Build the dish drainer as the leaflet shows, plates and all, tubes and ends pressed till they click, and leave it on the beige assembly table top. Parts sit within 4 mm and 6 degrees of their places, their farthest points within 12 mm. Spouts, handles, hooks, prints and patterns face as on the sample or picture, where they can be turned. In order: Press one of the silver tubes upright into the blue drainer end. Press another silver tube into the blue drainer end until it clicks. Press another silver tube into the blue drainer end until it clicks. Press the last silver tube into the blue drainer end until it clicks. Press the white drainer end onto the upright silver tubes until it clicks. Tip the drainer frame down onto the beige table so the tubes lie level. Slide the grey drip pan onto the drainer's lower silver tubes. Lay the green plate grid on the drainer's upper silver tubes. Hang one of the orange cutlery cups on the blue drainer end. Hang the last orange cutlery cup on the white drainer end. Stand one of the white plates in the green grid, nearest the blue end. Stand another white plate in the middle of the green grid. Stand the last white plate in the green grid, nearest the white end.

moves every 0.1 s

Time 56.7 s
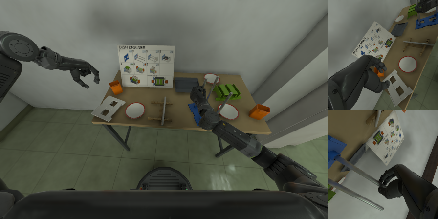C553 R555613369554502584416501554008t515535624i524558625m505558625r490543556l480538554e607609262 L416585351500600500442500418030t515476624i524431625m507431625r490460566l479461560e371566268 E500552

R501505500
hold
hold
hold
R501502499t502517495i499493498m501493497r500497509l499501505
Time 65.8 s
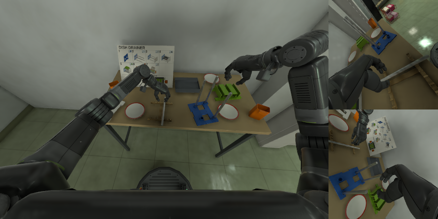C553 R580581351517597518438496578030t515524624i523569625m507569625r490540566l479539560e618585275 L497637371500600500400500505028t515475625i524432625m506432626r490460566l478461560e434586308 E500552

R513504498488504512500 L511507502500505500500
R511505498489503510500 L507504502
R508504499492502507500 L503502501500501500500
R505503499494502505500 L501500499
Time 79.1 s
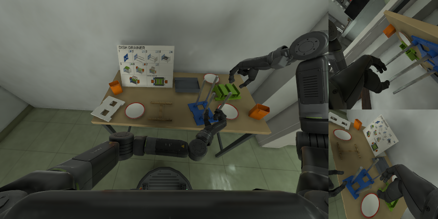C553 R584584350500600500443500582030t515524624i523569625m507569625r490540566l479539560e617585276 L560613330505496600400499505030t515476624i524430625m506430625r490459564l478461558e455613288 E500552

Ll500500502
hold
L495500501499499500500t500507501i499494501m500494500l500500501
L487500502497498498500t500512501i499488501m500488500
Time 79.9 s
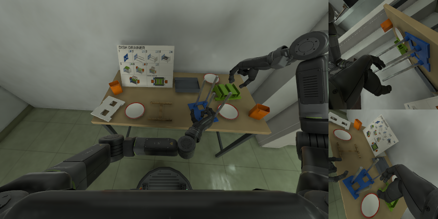C553 R584584350500600500443500582030t515524624i523569625m507569625r490540566l479539560e618584276 L543616334496512599400507495059t515490624i524416625m506416625r490459566l479461560e445615286 E500552

L447505512486491491500e463503494
L446505512486490491500e462502492
L447505512486491492500e463501492
L446505513486491492500e462498491
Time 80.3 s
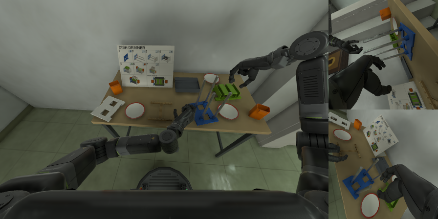C553 R584584350500600500443500582030t515524624i523569625m507569625r490540566l479539560e618584276 L521619339486533593403517480059t515491624i524416625m506416625r490459566l479461560e429616283 E500552

L447505513486491491500e463495491
L446505513486490491500e463492491
L446505513486490491500e463490491
L447506513486491492500
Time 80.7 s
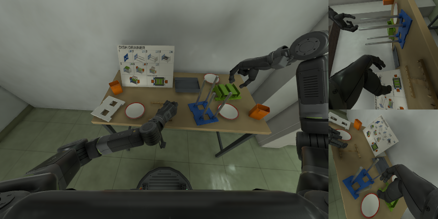C553 R584584350500600500443500582030t515524624i523569625m507569625r490540566l479539560e618584276 L499622344480553582410523463059t515491624i524416625m506416625r490459566l479461560e413613280 E500552

L447505513486491492500
L446505513486490492500
L445505514486490491500
L445506514486491491500e463476490
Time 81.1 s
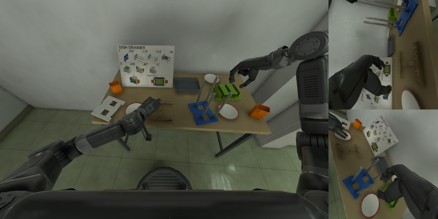C553 R585584350500600500443500582030t515524624i523569625m507569625r490540566l479539560e618585276 L478626349478571567418524447059t515491624i524416625m506416625r490459566l479461560e398606275 E500552

L445506514486491491500e465473490
L445505514487490492500e468473490
L445506514486490492500
L445506514486490491500
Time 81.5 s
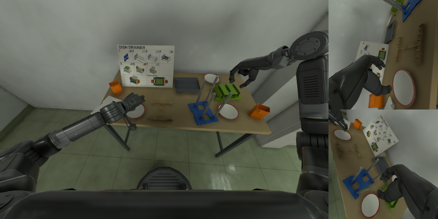C553 R585584350500600500443500582030t515524624i523569625m507569625r490540566l479539560e618584276 L456629354480585548429521432059t515491624i524416625m506416625r490459566l479461560e385595271 E500552

L446506514486491491500
L446506514486491491500
L445506514486490491500
L444506514486490491500
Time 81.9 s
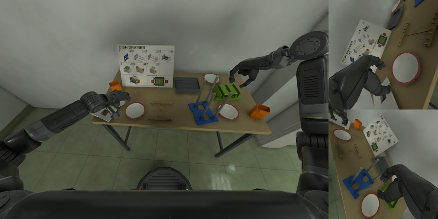C553 R585584350500600500443500582030t515524624i523569625m507569625r490540566l479539560e618584276 L434632359486595528442515420059t515491624i524416625m506416625r490459566l479461560e377585267 E500552

L447507513487491492500
L448507513487491492500
L453506512488492492500
L459504510490493493500
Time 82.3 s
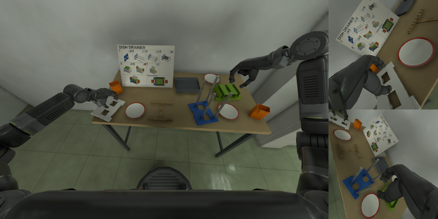C553 R585584350500600500443500582030t515524624i523569625m507569625r490540566l479539560e618584276 L413635364495599510453506412059t515491624i524416625m506416625r490459566l479461560e374579267 E500552

L470503507492494495500
L477503505494495497500
L484502503496497498500
L490500502497498498500
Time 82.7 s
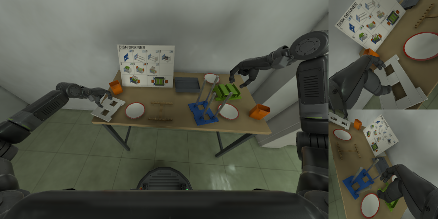C553 R585584350500600500443500582030t515524624i523569625m507569625r490540566l479539560e619584276 L405637366499600501459501409059t515491624i524416625m506416625r490459566l479461560e375579269 E500552

L495499501
L498499500
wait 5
L501499499
hold
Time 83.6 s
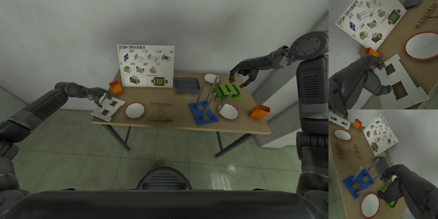C553 R585584350500600500443500582030t515524624i523569625m507569625r490540566l479539560e619584276 L404637366500600500459500409059t515491624i524416625m506416625r490459566l479461560e375579270 E500552

hold
hold
L501506499
L501513499
L501521499
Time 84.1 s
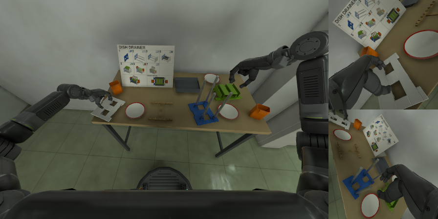C553 R585584350500600500443500582030t515524624i523569625m507569625r490540566l479539560e618584276 L404641366500600500459500409059t515491624i524416625m506416625r490459566l479461560e376580270 E500552

L501523500500500500500
L500521499
L500516500e504505503
L500512499e502502503
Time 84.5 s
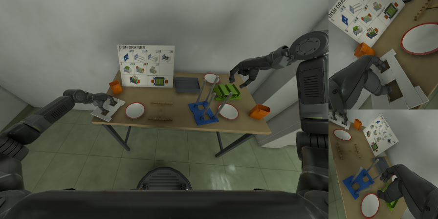C553 R585584350500600500443500582030t515524624i523569625m507569625r490540566l479539560e619584276 L404649366500600500459500409059t515491624i524416625m506416625r490459566l479461560e378584271 E500552

L500509499
L500505499
hold
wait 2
Lt500493500i500505500m500505500
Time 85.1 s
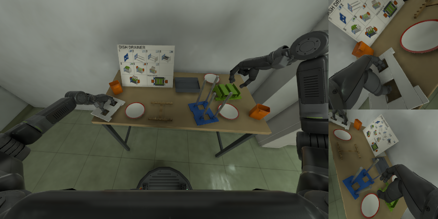C553 R585584350500600500443500582030t515524624i523569625m507569625r490540566l479539560e618584276 L404651366500600500459500409059t515491624i524416625m506416625r490459566l479461560e378584271 E500552

hold
Li500505500m500505500
Lt500496500i500505500m500505500
Lt500497500i500505500m500505500
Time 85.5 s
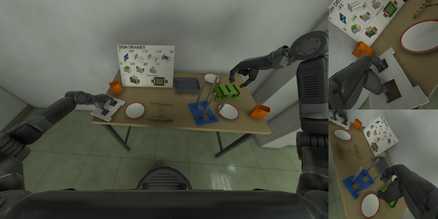C553 R585584350500600500443500582030t515524624i523569625m507569625r490540566l479539560e618584276 L404651366500600500459500409046t515484624i524422625m506422626r490459566l479461560e378584271 E500552

Lt500497500i500505500m500505500
Lt500497500i500505500m500505500
Lt500496500i500505500m500505500
Lt500496500i500505500m500505500
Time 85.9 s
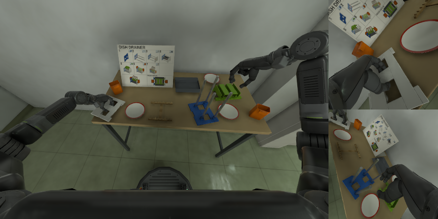C553 R585584350500600500443500582030t515524624i523569625m507569625r490540566l479539560e618584276 L404651366500600500459500409038t515481624i524428625m506427626r490459566l479461560e378584271 E500552

Lt500496499i499502499m500503499
Lt501484497i499507498m500507497r500500498l500500498
Lt502474493i498512497m499511495r500500497l501500497
L500495499t503472492i499513497m499513495
L500487499t503471492i499514497m499514496r500500497l501499497
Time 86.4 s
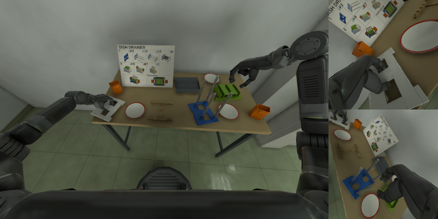C553 R585584350500600500443500582030t515524624i523569625m507569625r490540566l479539560e619584276 L404650366500600500459500409034t515479624i524429625m506429625r490460563l479461557e378584271 E500552

L500474500500499500500t502472492r500500497
L500461500l500500498
L500450500500497500500m500514495r500500497l500500498
L500444499500495500500
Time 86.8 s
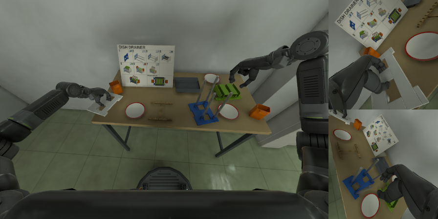C553 R585584350500600500443500582030t515524624i523569625m507569625r490540566l479539560e619584276 L404634366500600500462500407034t515479624i524430625m506430626r490460559l479460554e375579270 E500552

L501441499500493500500r500499497l500499498
L501441499500492500500
L500440499500492500500i497515496m499511496l500499498
L500442499500493500500t504473492r499499499
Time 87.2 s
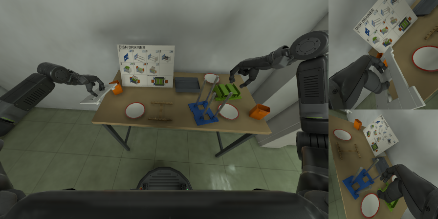C553 R585584350500600500443500582030t515524624i523569625m507569625r490540566l479539560e619584276 L404614366500600500471500404032t514478624i524429626m506431625r491459557l479459552e373571270 E500552

L500441499500493500500e498481506
L500443499500493500500e500481508
L500447499500493500500r500499499l500499500e501482509
L501455499500495500500e503487510
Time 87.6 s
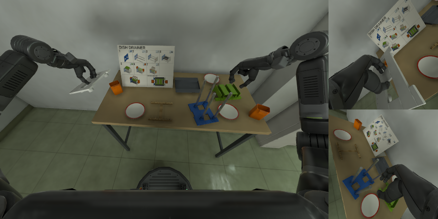C553 R585584350500600500443500582030t515524624i523569625m507569625r490540566l479539560e619585276 L404592366500600500481500402032t514478624i523429626m506431625r490458556l478459551e372564272 E500552

L501465499500496500500
L501472499500497500500
L500481499500498500500
L500487499500498500500
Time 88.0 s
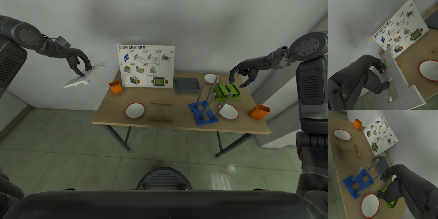C553 R585584350500600500443500582030t515524624i523569625m507569625r490540566l479539560e618585275 L404580366500600500486500401032t515478624i523429626m506431625r490457556l478458551e373561275 E500552

L500492499
hold
hold
hold
L501505499500500501500
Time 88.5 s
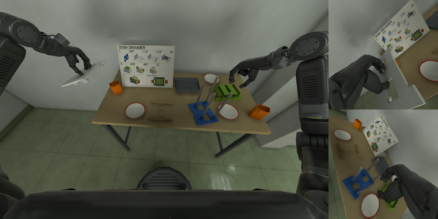C553 R585584350500600500443500582030t515524624i523569625m507569625r490540566l479539560e619585275 L404578366500600500487500401032t515478624i523429626m506431625r490457556l478458551e374561276 E500552

L502513499501500502500
L503523499502500504500
L503529499502500505500
L504537499502500506500
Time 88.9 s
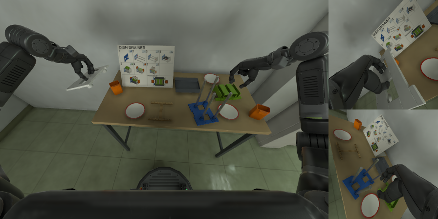C553 R585584350500600500443500582030t515524624i523569625m507569625r490540566l479539560e618585275 L405587367495600502487501401032t515478624i523429626m506431625r490457556l478458551e373563274 E500552

L505542500503500507500
L505544500504500507500
L506544500504501507500
L506545499503501508500
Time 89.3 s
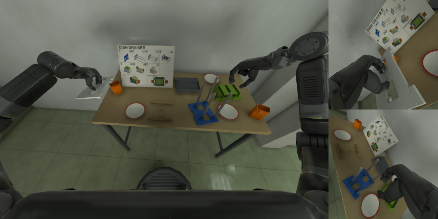C553 R585584350500600500443500582030t515524624i523569625m507569625r490540566l479539560e618585275 L406605367485599506486504401032t515478624i523429626m506431625r490457556l478458551e373569272 E500552

L506545500503500508500e503513500
L505544500503500508500
L505544500503500507500
L505543500504500507500
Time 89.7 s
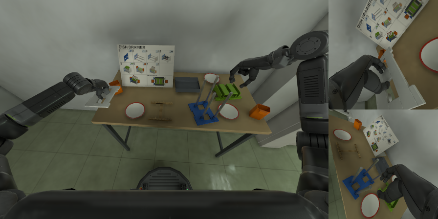C553 R585584350500600500443500582030t515524624i523569625m507569625r490540566l479539560e618584276 L408624368475596510485506401032t515478624i523429626m506431625r490457556l478458551e375575272 E500552

L505542499504500507500
L503537499503500506500
L502533499501500504500
L501526500501500502500
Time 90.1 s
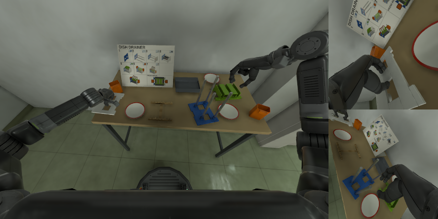C553 R585584350500600500443500582030t515524624i523569625m507569625r490540566l479539560e618584276 L409640368467593514485509402032t515478624i523429626m506431625r490457556l478458551e378583272 E500552

L501522499
L500517499
L500513499
L500508499
